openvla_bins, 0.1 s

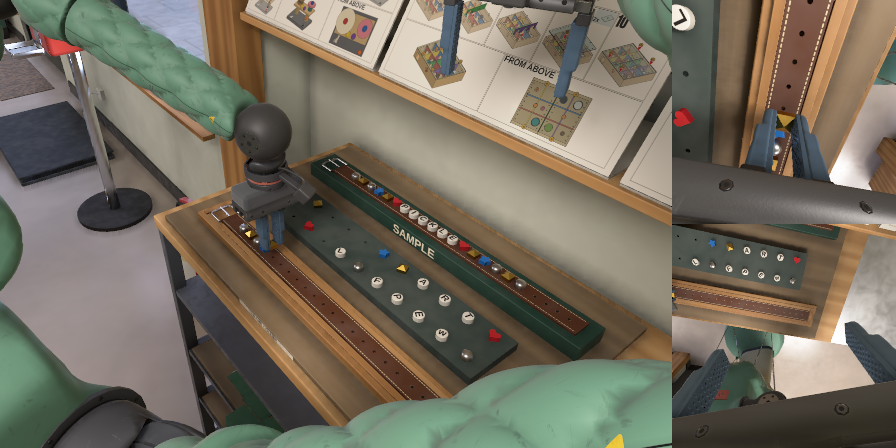R 176 -160 594, -1 80 59, 88 29 -37, 110. L -113 27 986, -1 81 59, -79 36 -50, 16. Camera 683, 1 -80 -59

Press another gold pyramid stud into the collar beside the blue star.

128 128 128 128 128 128 255 128 130 129 128 128 128 0
